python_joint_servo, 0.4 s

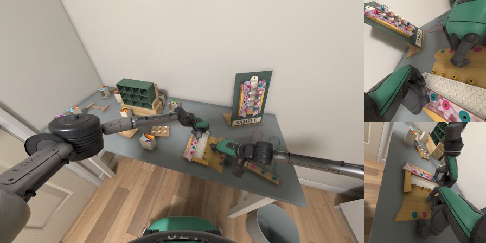R joints 66 72 -100 121 33 -27 36, 400 -177 0, 9 2 -100, 75 65 8, 32, tips 15 14 108, 16 79 109, 6 43 74, -10 40 66, -21 39 59. L joints 74 13 -96 69 72 -34 0, 533 -100 2, 5 -2 -100, -50 87 -5, 0, tips 16 -38 101, 19 -57 104, 6 -43 72, -10 -40 64, -22 -40 59. Torso joints 282. Base. Head 0 41. Camera 116 1 538, 70 0 -72, 0 -100 0
right.servo_j([1.156, 1.249, -1.741, 2.110, 0.572, -0.472, 0.633])
right.gripper.move(0.032)
right.move_thumb(0.015, 0.014, 0.108)
right.move_index(0.016, 0.079, 0.109)
right.move_middle(0.006, 0.043, 0.074)
right.move_ring(-0.010, 0.040, 0.066)
right.move_little(-0.021, 0.039, 0.059)
left.servo_j([1.286, 0.219, -1.674, 1.197, 1.255, -0.586, -0.002])
left.gripper.move(0.000)
left.move_thumb(0.016, -0.038, 0.101)
left.move_index(0.019, -0.057, 0.104)
left.move_middle(0.006, -0.043, 0.072)
left.move_ring(-0.010, -0.040, 0.064)
left.move_little(-0.022, -0.040, 0.059)
torso.move(0.282)
base.move(0.000, 0.000, 0.000)
head.move(0.000, 0.720)

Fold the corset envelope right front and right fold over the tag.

right.servo_j([1.165, 1.238, -1.740, 2.101, 0.592, -0.472, 0.623])
right.gripper.move(0.031)
right.move_thumb(0.017, 0.015, 0.108)
right.move_index(0.016, 0.080, 0.110)
right.move_little(-0.022, 0.039, 0.059)
left.servo_j([1.251, 0.208, -1.683, 1.154, 1.265, -0.553, -0.035])
left.gripper.move(0.003)
left.move_thumb(0.018, -0.033, 0.106)
left.move_index(0.018, -0.060, 0.108)
left.move_little(-0.021, -0.040, 0.059)
torso.move(0.281)
